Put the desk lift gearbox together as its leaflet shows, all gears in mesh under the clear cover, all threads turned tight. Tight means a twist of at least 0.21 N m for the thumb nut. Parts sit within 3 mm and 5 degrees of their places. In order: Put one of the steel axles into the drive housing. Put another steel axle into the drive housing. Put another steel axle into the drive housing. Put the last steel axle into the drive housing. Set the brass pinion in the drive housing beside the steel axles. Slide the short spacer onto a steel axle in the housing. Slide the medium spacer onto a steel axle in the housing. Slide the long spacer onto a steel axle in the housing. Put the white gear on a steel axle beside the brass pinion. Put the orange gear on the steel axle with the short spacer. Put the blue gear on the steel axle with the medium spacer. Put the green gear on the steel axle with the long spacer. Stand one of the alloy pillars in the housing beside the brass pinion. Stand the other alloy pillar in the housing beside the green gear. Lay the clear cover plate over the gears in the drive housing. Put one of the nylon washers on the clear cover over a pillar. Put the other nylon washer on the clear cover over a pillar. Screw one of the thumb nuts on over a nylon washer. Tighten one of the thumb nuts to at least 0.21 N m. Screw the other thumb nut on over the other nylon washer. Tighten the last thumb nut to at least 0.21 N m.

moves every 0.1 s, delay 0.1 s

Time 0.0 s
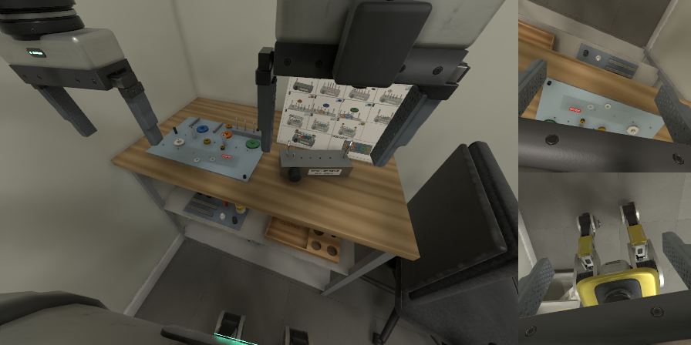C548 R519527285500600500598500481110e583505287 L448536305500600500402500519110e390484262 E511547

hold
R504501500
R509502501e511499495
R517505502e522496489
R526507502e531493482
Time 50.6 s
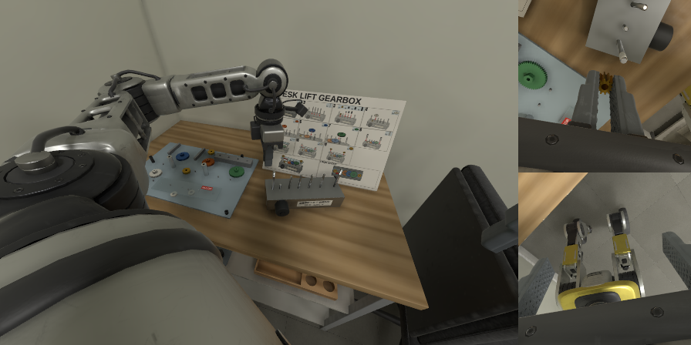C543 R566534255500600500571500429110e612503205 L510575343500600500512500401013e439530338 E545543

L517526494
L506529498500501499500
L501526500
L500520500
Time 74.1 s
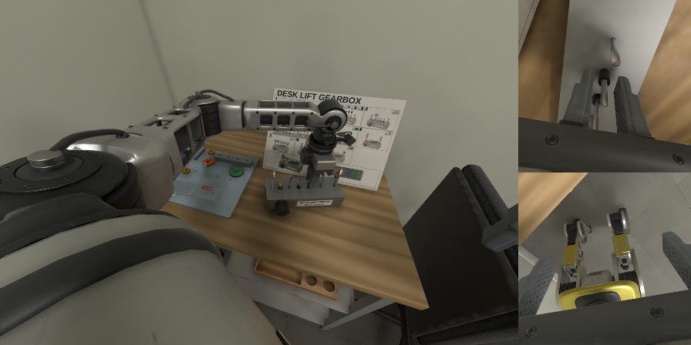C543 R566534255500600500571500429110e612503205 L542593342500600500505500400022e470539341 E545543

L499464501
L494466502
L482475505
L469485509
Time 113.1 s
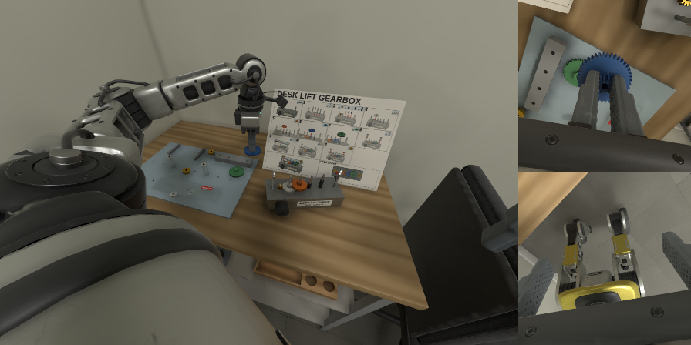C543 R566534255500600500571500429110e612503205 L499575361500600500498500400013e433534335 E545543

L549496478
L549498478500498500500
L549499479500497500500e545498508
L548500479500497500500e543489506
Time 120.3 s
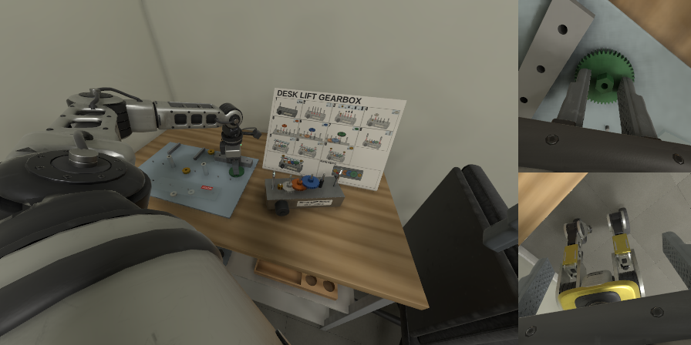C543 R566534255500600500571500429110e612503205 L480607371500600500509500400029e423534330 E545543

hold
hold
hold
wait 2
L500492500
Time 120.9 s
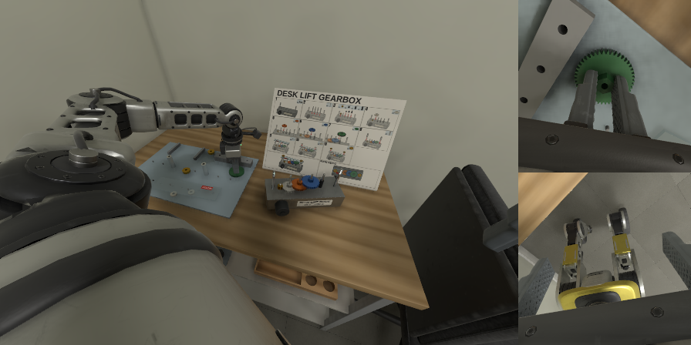C543 R566534255500600500571500429110e612503205 L480607371500600500509500400016e424534330 E545543

L501482500
L505474498
L511470495
L521467491
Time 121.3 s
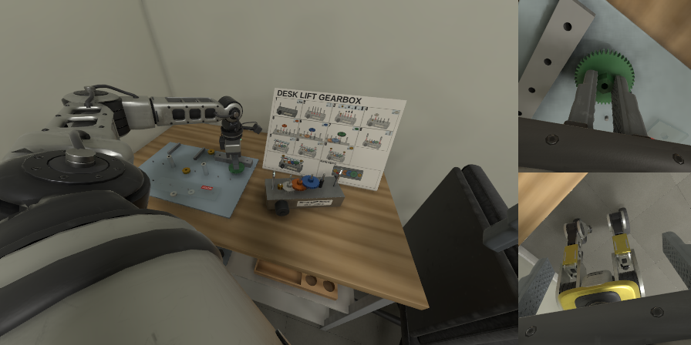C543 R566534255500600500571500429110e612503205 L481601371500600500509500400016e423533329 E545543

L532466487500501500500e515497510
L538467485
L541468484
L542473483499501500500
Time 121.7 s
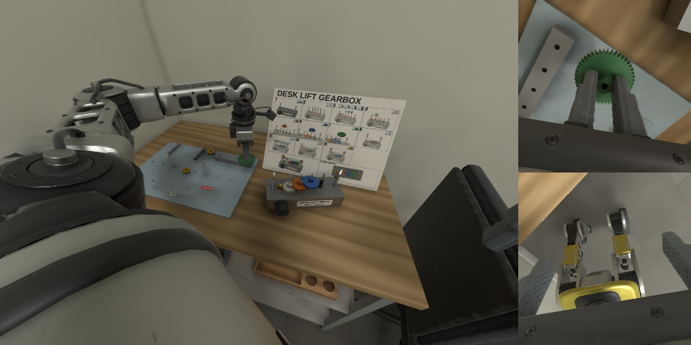C543 R566534255500600500571500429110e612503205 L493586366500600501508501400016e428532333 E545543

L545476482
L547481481
L548485481
L549490480500501500500
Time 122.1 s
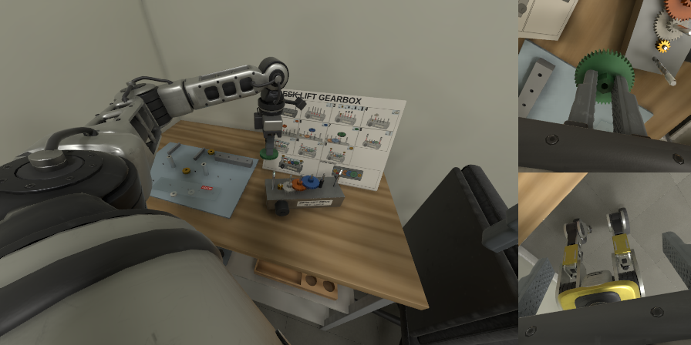C543 R566534255500600500571500429110e612503205 L512576358500600500507500400016e444533339 E545543

L550494480
L550498480
L549501480500501500500
L546505481
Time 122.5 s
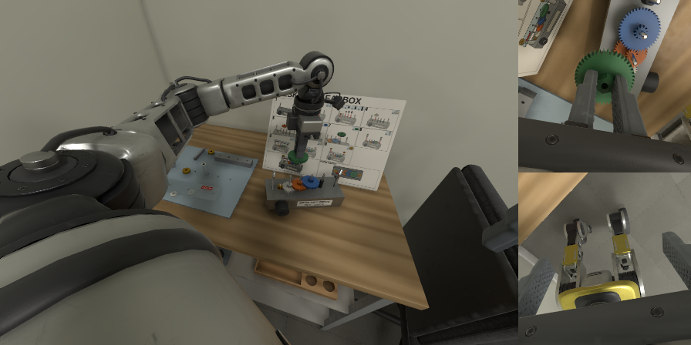C543 R566534255500600500571500429110e612503205 L533573349500600500506500400016e464534342 E545543

L540508483
L526513489
L512516495
L503511499500500499500
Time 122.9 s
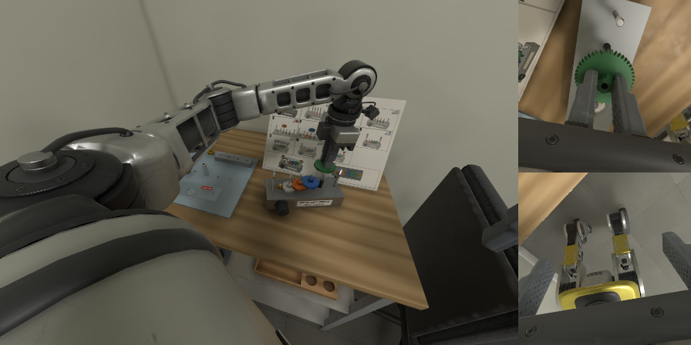C543 R566534255500600500571500429110e612503205 L550576342499600500505500400016e480535340 E545543

hold
hold
L499504500
L499508500500499500500
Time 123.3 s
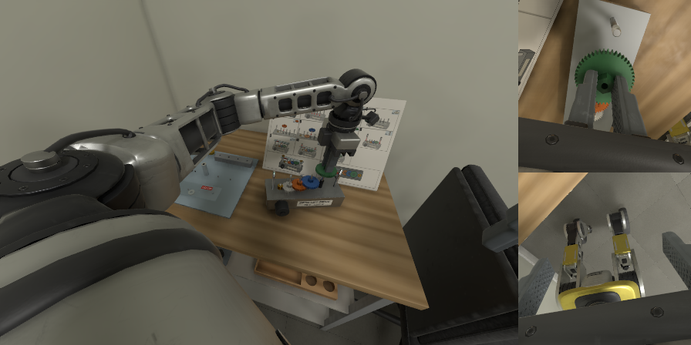C543 R566534255500600500571500429110e612503205 L551579342500600500505500400016e480537340 E545543

L500509500
L500507500
L500509500
L500512500
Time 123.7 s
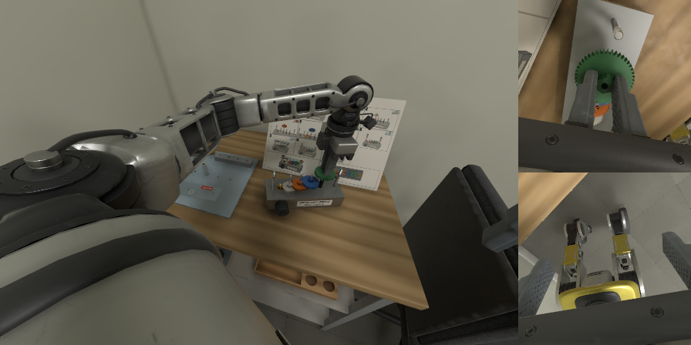C543 R566534255500600500571500429110e612503205 L551582342500600500506500400016e479538340 E545543

L500512500
L500510500
L500508500
L500508501
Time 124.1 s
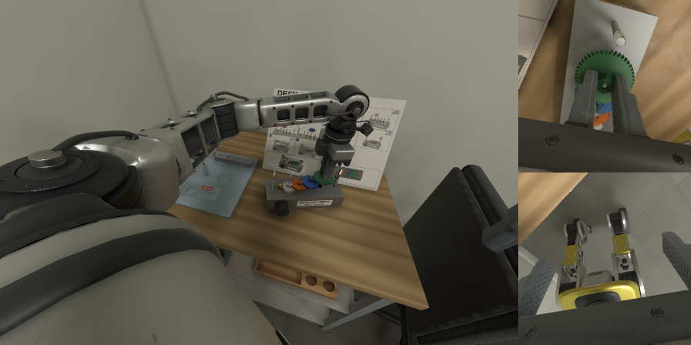C543 R566534255500600500571500429110e612503205 L551587342500600500506500400016e479540340 E545543

hold
hold
hold
L500502499500500500510
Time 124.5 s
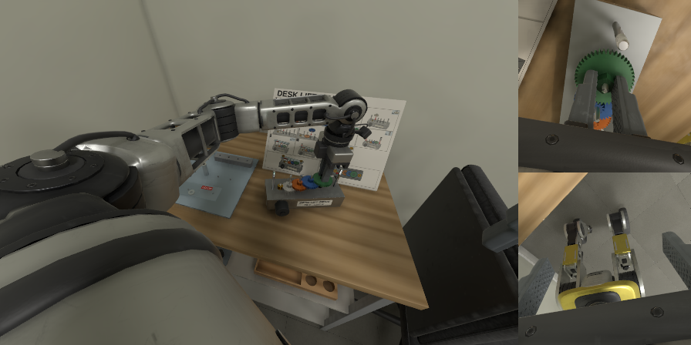C543 R566534255500600500571500429110e612503205 L551589342500600500506500400016e479541340 E545543

hold
L500501500
hold
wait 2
L500491500
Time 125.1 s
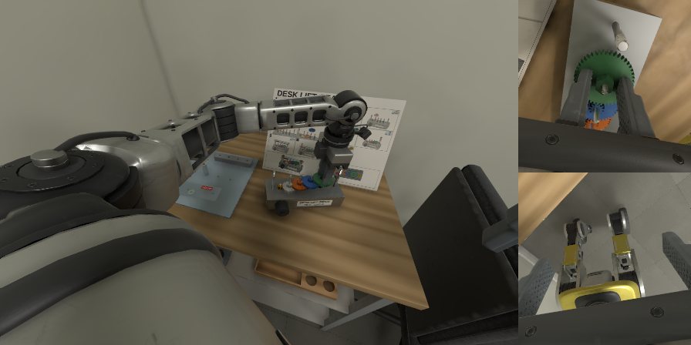C543 R566534255500600500571500429110e612503205 L551589342500600500506500400026e479541339 E545543

L500482500
L498473501
L492469502
L479475505
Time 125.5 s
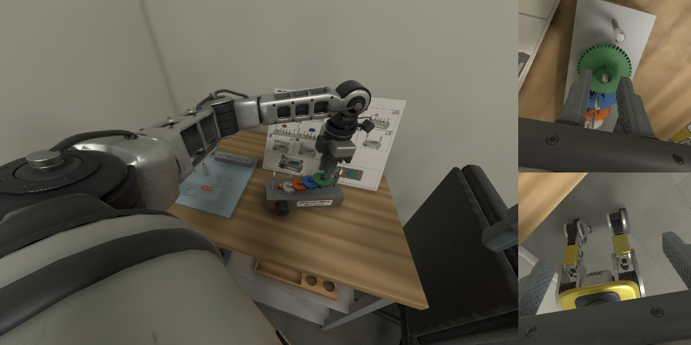C543 R566534255500600500571500429110e612503205 L551583342500600500506500400026e479538340 E545543

L464487509
L454495512
L449499514
L447500514
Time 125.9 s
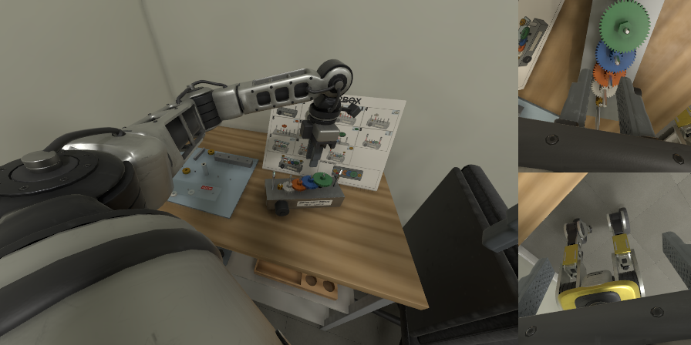C543 R566534255500600500571500429110e612503205 L537575346500600500506500400026e466535342 E545543

L447501514
L447502514
L448502514
L448503514
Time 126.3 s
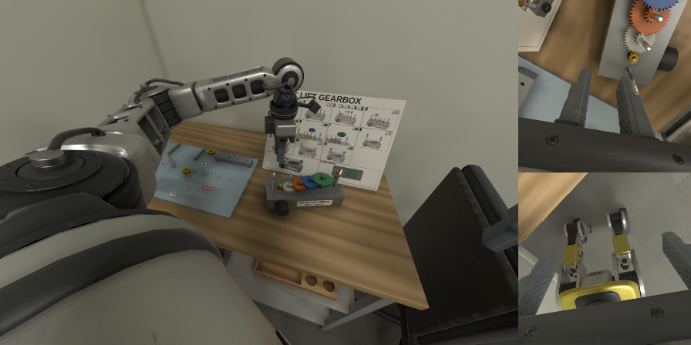C543 R566534255500600500571500429110e612503205 L514576352501600500506500400026e444534339 E545543

L448504514
L447506514
L447507514
L448507514500501500500
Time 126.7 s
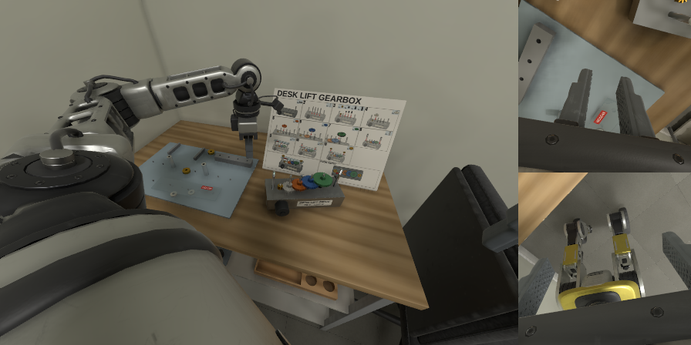C543 R566534255500600500571500429110e612503205 L491577358500600500506500400026e425530331 E545543

L448507514
L449508513
L450510513
L454515512
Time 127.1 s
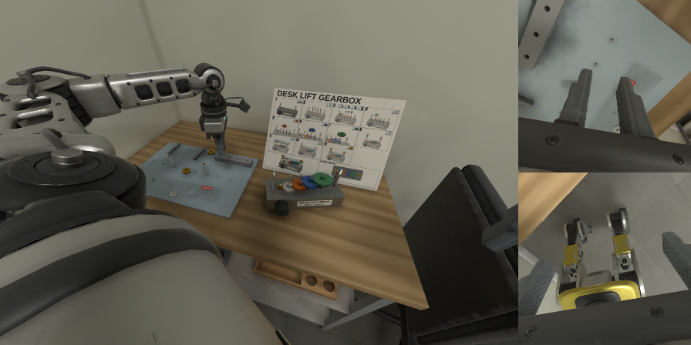C543 R566534255500600500571500429110e612503205 L469581364500600500505500400026e411524320 E545543

L460519511e488495486
L474519507e494501493
L487517504e498502498
L495511501
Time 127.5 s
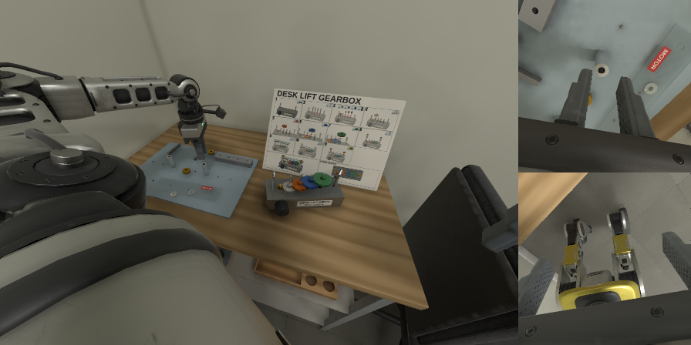C543 R566534255500600500571500429110e612503205 L452588368501600500505500400026e406522314 E545543

hold
hold
hold
L501507500
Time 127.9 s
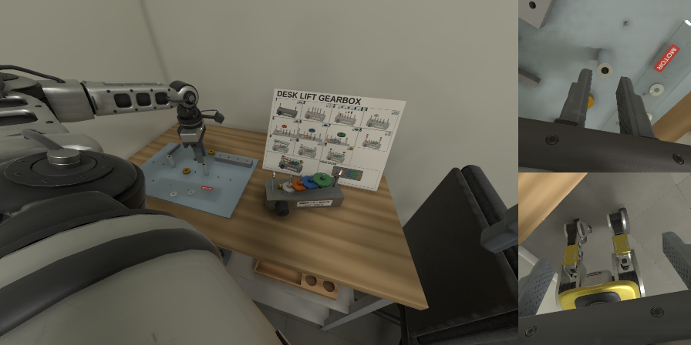C543 R566534255500600500571500429110e612503205 L451591368500600500505500400026e406522314 E545543

L501515500
L500520500
L500521500500501500500
L500519499
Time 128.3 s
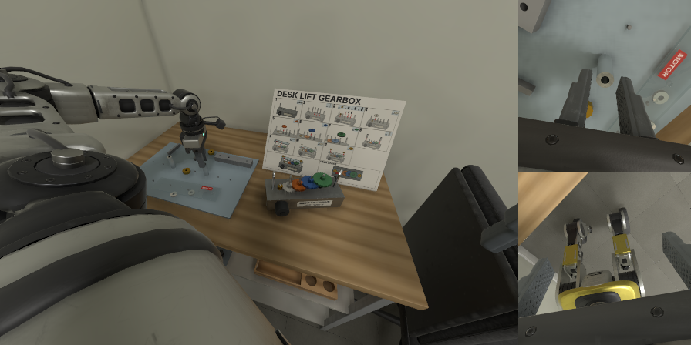C543 R566534255500600500571500429110e612503205 L451598368500600500505500400026e407523315 E545543

L500515500
L500508500
hold
hold
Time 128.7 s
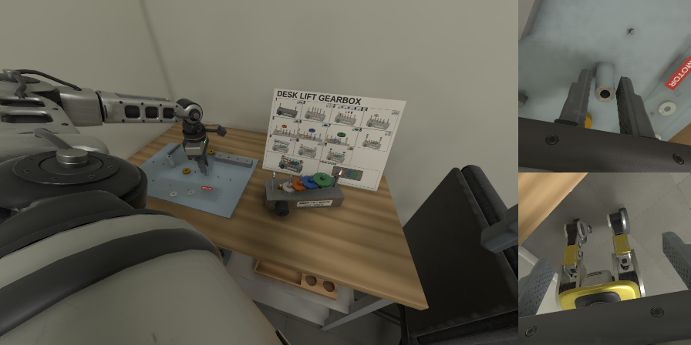C543 R566534255500600500571500429110e612503205 L451603368500600500505500400026e408523316 E545543

L500500500500500500474
hold
hold
hold
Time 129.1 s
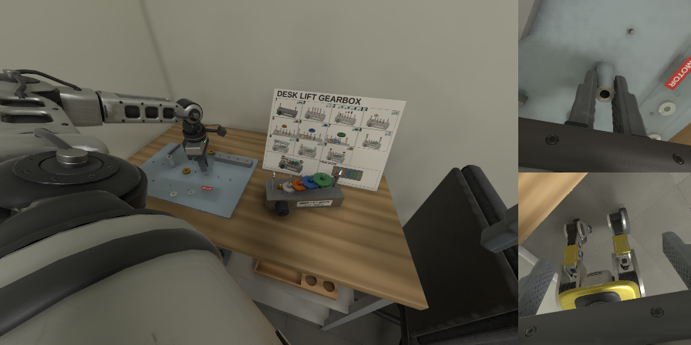C543 R566534255500600500571500429110e612503205 L451603368500600500505500400016e408523316 E545543

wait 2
L500492500
L501483500
L505474498
L510471495
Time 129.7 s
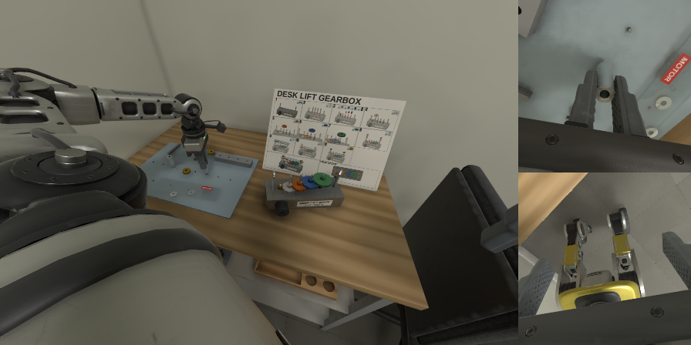C543 R566534255500600500571500429110e612503205 L452598368500600500505500400016e407523315 E545543

L522470489
L534472484
L542474481
L544476480
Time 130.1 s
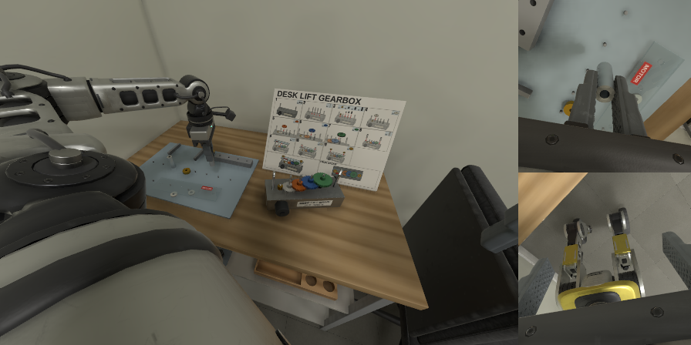C543 R566534255500600500571500429110e612503205 L463585363500600500505500400016e407523316 E545543

L545477480
L545478480500499500500
L546479479
L546479479
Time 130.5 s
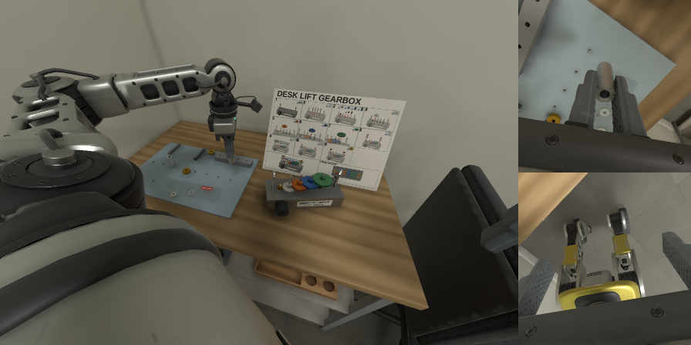C543 R566534255500600500571500429110e612503205 L482575354500600500506500400016e415526323 E545543

L546481479
L547484479
L546489479
L541495481e538504516
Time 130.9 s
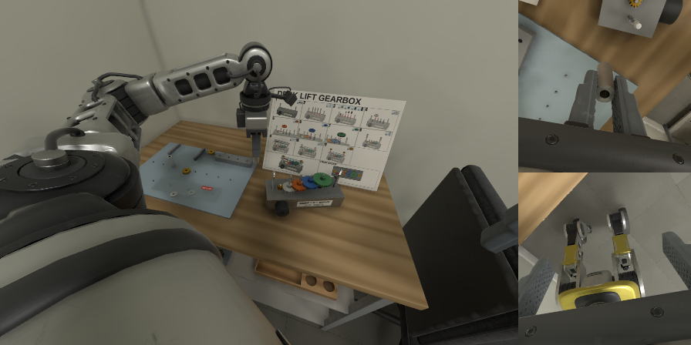C543 R566534255500600500571500429110e612503205 L502568345500600500506500400016e431530334 E545543

L528504487e525502509
L515511493e512503504
L506510497
hold
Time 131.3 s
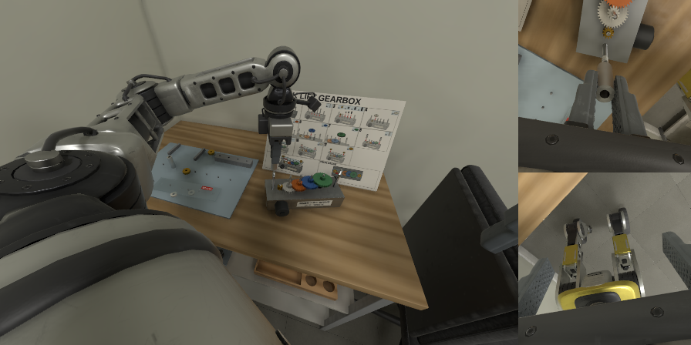C543 R566534255500600500571500429110e612503205 L513570340500600500506500400016e443532339 E545543

hold
hold
L499504501
L499507501
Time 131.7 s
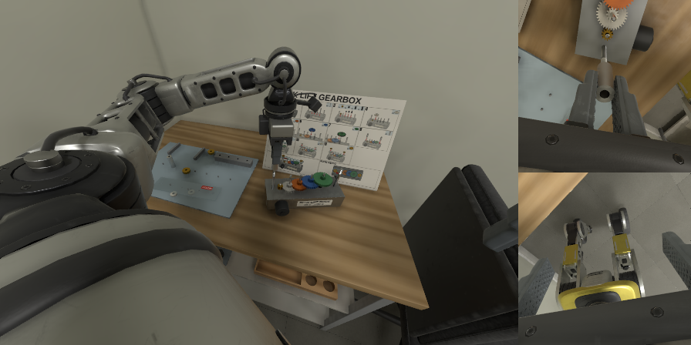C543 R566534255500600500571500429110e612503205 L513570340500600500506500400016e443532339 E545543

L500508500
L500508500
L500510500
L500513500
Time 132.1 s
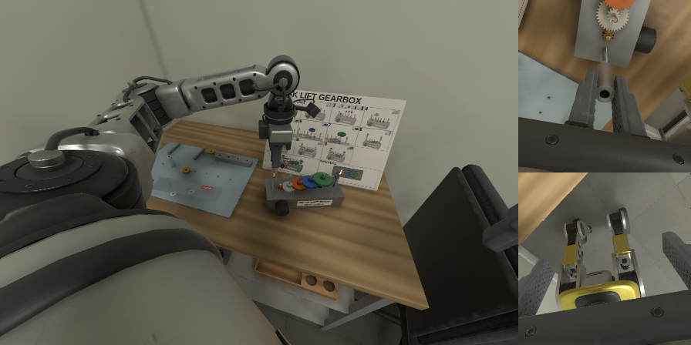C543 R566534255500600500571500429110e612503205 L513573340500600500506500400016e442533339 E545543

L500517500
L500519500
L500520500
L500521500
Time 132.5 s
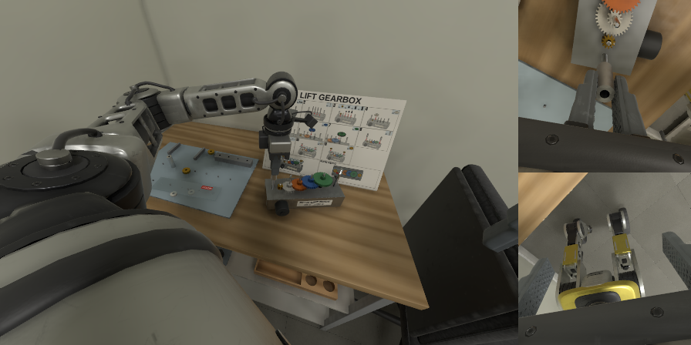C543 R566534255500600500571500429110e612503205 L513581340500600500505500400016e441535338 E545543

L500521500
L500519500
L500515500
L500511500
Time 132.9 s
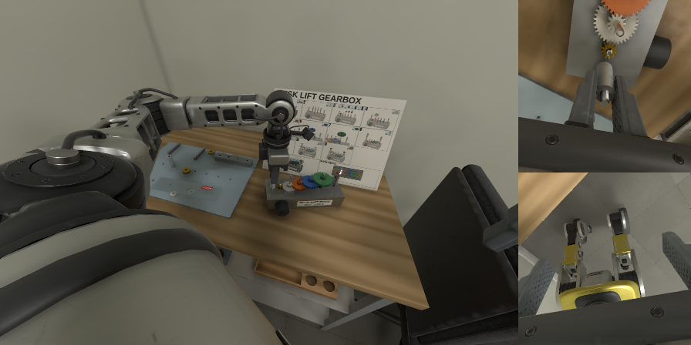C543 R566534255500600500571500429110e612503205 L513589340500600500505500400016e441537338 E545543

hold
L500501500
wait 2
L500501500500500500510
hold
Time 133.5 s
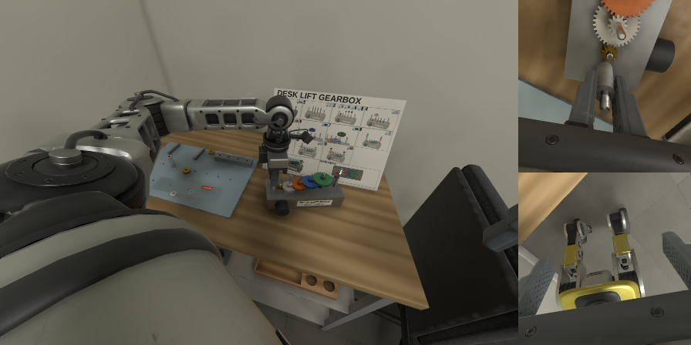C543 R566534255500600500571500429110e612503205 L513591340500600500505500400016e441538338 E545543

hold
hold
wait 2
L500492500
L500483500
